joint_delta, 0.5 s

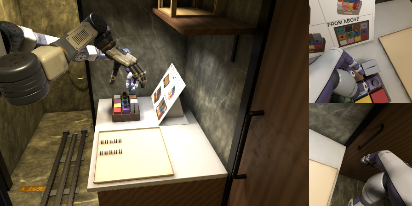R joints 91 4 -79 84 -126 93 -104, 588 90 446, 0 0 -100, 100 0 0, 96, tips 15 -12 123, 21 106 124, 4 106 125, -13 107 122, -28 104 102. L joints 51 52 -13 16 76 -85 -27, 503 602 190, -25 -62 -74, -91 -10 40, 8, tips 15 -29 124, 16 -61 127, 6 -44 74, -10 -40 66, -21 -39 60. Torso joints 907. Base. Camera 743 -685 772, -6 88 -47, 100 8 1

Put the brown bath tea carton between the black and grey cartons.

R500500500501500501500500 L148597667904607532675516t500510500i499488498m500500500r501500500l500500500 B500500500
